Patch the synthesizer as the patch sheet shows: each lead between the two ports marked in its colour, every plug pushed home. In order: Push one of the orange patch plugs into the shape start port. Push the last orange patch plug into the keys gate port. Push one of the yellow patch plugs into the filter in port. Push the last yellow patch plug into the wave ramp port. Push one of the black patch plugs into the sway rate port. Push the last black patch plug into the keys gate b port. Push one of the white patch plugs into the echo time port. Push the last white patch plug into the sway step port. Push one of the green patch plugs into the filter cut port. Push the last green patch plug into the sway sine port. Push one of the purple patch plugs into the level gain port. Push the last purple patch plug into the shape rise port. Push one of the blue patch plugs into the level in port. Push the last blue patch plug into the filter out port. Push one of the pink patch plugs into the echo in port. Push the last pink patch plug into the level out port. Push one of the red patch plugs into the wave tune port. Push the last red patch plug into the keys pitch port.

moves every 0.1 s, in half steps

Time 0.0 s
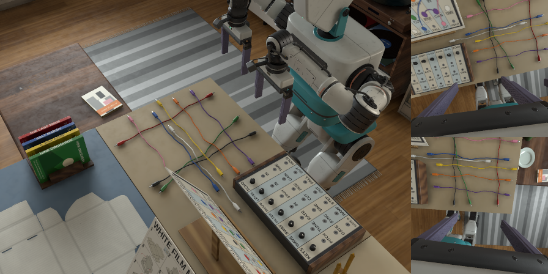C548 R523770586500600500450500587128e513715660 L551766522500600500451500587128e601717469

hold
R500496500 L500496500
R500484500e500484500 L500484500e500484500
R500468500e500468500 L500468500e500468500
R500458500e500460500 L501458502e500458500
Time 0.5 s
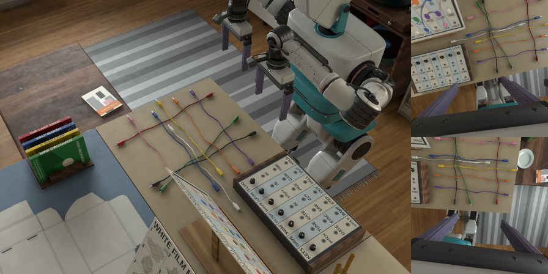C548 R523766586500600500450500587128e513711660 L551762521500600500451500587128e601714469

R500450500e502456499 L500450500e499456503
R500454500e502458499 L500452500e499458503
R500460500e500462500 L500460500e500462500
R500464500e500462500 L500464500e500462500
R500462500e500462500 L500462500e500462500
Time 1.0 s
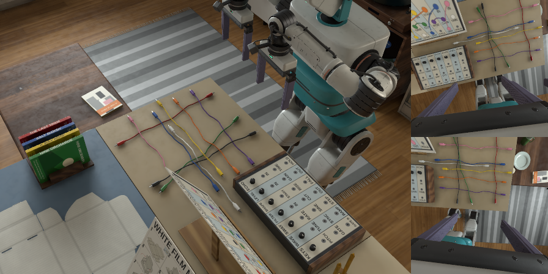C548 R523753586500600500451500587128e513700660 L551749522500600500451500587128e601702469

R500464500e500464500 L500464500e500462500
R500464500e500464500 L500464500e500462500
R500464500e500462500 L500464500e500464500
R500468500e498464501 L500468500e499466498
R500480500e498470501 L500480500e500472496
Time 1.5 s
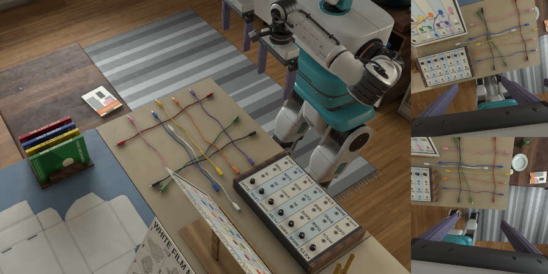C548 R523743586500600500450500587128e513689660 L551739522500600500451500587128e601692469

hold
hold
hold
hold
hold
B500500502
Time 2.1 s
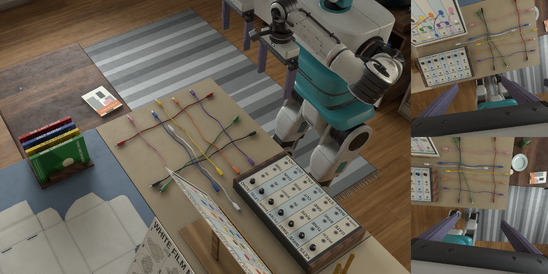C548 R523743586500600500451500587128e513688660 L551739522500600500451500587128e601690469

B502500512
B504500528
L500500496 B506500544
R500500496 B507500555
B508501563
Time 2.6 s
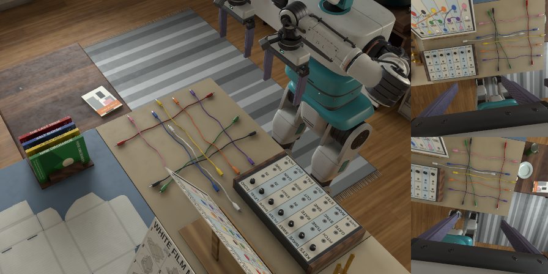C548 R522743573500600500440500580128e502688645 L557739512500600500440500580128e614690466

B509501567
L502500499 B509501566
B508500560
B506500550
B505500538
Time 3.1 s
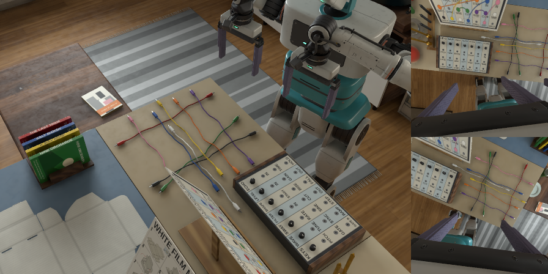C548 R524743548500600500423500563128e488687613 L573739498500600500423500564128e639690466

L499500503 B503500523
L498500501
R499500503 L496500502
hold
L500500500
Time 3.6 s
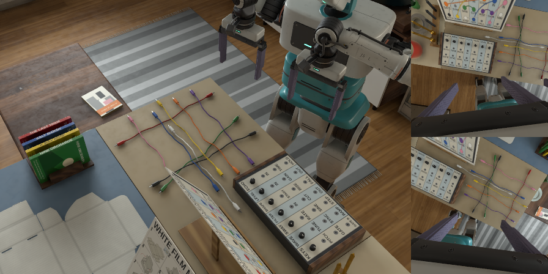C548 R525743545500600500420500560128e487688608 L576739496500600500420500561128e643690467

hold
hold
hold
R499502498500504500500 L500500496501504502460
R498506496500510500500 L500500491499510503460
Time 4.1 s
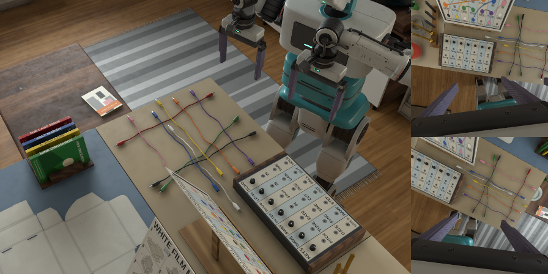C548 R525744544500600500422500562128e487688608 L576739495499600501422499562128e643691467

R497512493500518500500 L499500485498516505460
R494516492500526500500 L500500478500524509500
R492520488500532500500 L500498473499530512460
R493522486500534500500 L501498470497532512460
R493522486500534500500 L499500471499532512468
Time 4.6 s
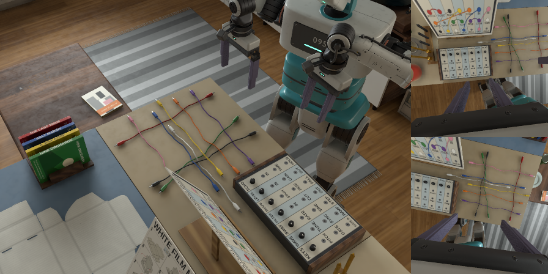C548 R524749541500600500442500581128e486688607 L576739489490599501441493581047e649695464

R491522486500536500500e503496496 L499498471499532512500
R492522488500536500500 L500498469497532512500
R492520488498536501500 L501498470497534512500
R491522486498536501500 L500500473499534512500
R491524486500534500500 L500498473499532512500
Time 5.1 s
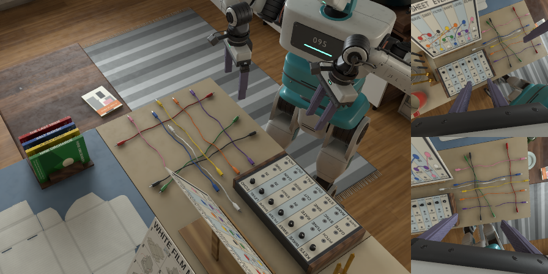C548 R521755538500600500474500597128e487688605 L576739481479598505471489595045e657702462

R491526486500534500500 L499498471497532512500
R492526488500536500500e501498493 L499498471497534512500e526516499
R492526488500536500500e503496492 L502498472499534512500
R491526486500534500500 L502498472499532512500
R493528486500534500500 L500500473497532512500
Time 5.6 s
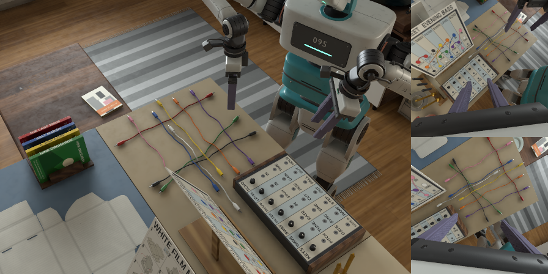C548 R519763534500600501508499600128e487688602 L576738473470595512504489599045e663708461

R492530488498536501460 L500498473497534512500
R492532488498536501460 L502498472499534512500
R492534488500534500460 L502498472499532512500
R491536486500534500500 L502498472497532512500
R493538486500536500500e501502484 L503498474497534512500
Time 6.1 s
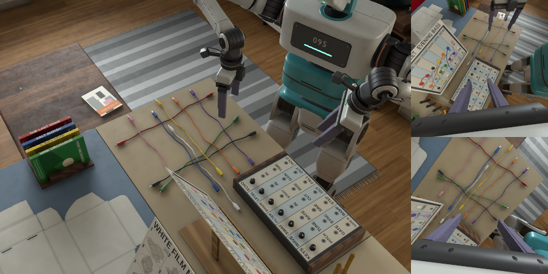C548 R517772531500600500542500591098e486690598 L577737465464591521537493593045e666713461

R491540486498536501460e501502484 L503498474499534512500
R491542486498534501460e497508486 L503498474499532512500
R492548488500534500460e498512481 L502498477499530512500
R492556488500536500460e499514476 L501500479498526510500
R493568486498536501500 L501500484499520507500
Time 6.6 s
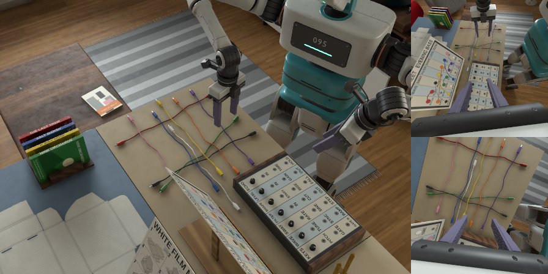C548 R514786527500600501571500571060e486693592 L578737459462587532562499578045e664716460

R494578487498534501460 L500498491498512505500
R493590490500528500468e486556471
R494596492499522498500 L502500499500500500500
R497592495497514499500
R498580496498508501500e490560485
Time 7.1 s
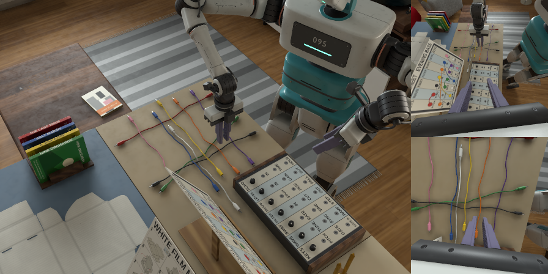C548 R513811525500600501584500554017e484706584 L578737458462586533565500576045e664716460

R499558498e493552490 L500500500
R498536501
R500516500
hold
hold
R501506502
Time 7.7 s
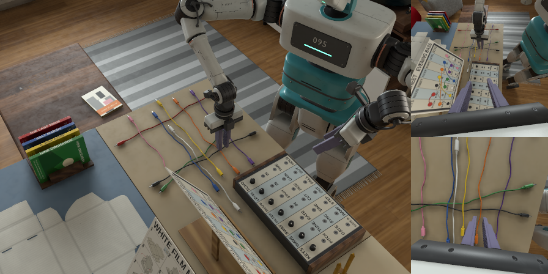C548 R513818524500600500585500553017e483713582 L578737458462587533565500576045e664716460

R503514501500502500500
R503526501
R503536501500504500500
R503538501
R503534501e497528499
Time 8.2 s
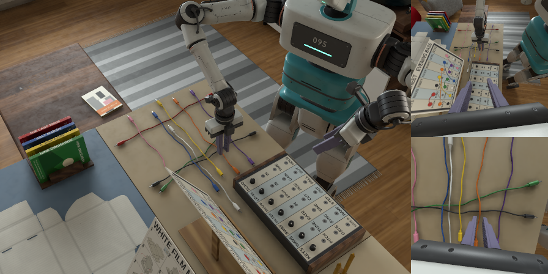C548 R514826525500600500586500551017e483718580 L578737458462587533565500576045e664716460

R500528500e495530504
R498522501e498524501
R500514500e497514504
R502508499
hold
